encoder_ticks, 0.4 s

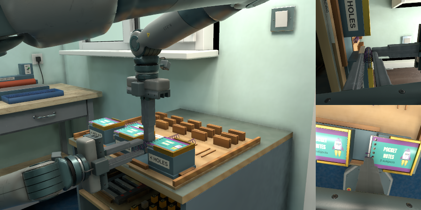R joints 100 6 -110 98 -82 70 -91, 536 66 96, 0 0 -100, 0 -100 0, 0. L joints -5 17 -54 127 -71 -60 161, 492 64 74, 100 -1 0, 0 8 100, 20. Torso joints 710. Base. Camera 42 -500 360, 67 71 -23, 72 -69 -3
3185,2114,793,3160,1114,2839,1010,0,1996,2245,1432,3498,1242,1367,3875,20,710,0,0,2048

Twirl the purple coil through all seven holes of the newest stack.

3189,2114,796,3162,1118,2842,1010,0,2027,2266,1393,3496,1242,1326,3632,18,710,0,0,2048
